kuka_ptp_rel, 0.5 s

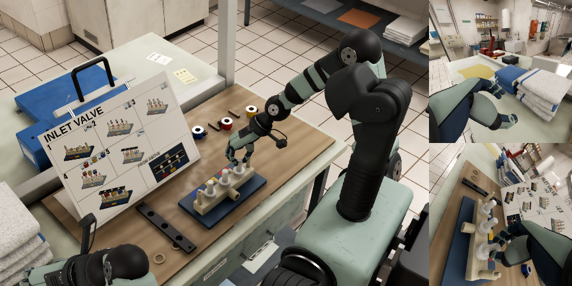R joints 162 6 -8 132 -26 -5 -46, 426 -157 115, 1 -1 -100, 73 68 0, 14, tips 10 26 104, 20 52 105, 5 54 105, -9 35 48. L joints 167 81 52 115 84 17 14, 480 441 268, 63 -31 -71, -45 -89 0, 44, tips 13 -11 104, 19 -67 105, 5 -68 105, -8 -33 56. Torso joints 703. Camera -71 648 1060, 43 -59 -68, -81 -59 0

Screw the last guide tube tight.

R: PTP_REL {A1 -11.14, A2 5.27, A3 0.57, A4 -18.86, A5 -12.56, A6 -32.51, A7 -31.40}
R: GRIP(23.7)
R: SET_thumb({thumb_x 1.9, thumb_y -5.5, thumb_z 0.2})
R: SET_index({index_x 0.0, index_y 6.0, index_z 0.1})
R: SET_middle({middle_x 0.0, middle_y 3.8, middle_z 0.1})
R: SET_ring({ring_x 0.0, ring_y -1.0, ring_z 6.4})
L: PTP_REL {A1 0.11, A2 0.24, A3 0.04, A4 -0.04, A5 0.09, A6 0.02, A7 -0.22}
L: GRIP(44.3)
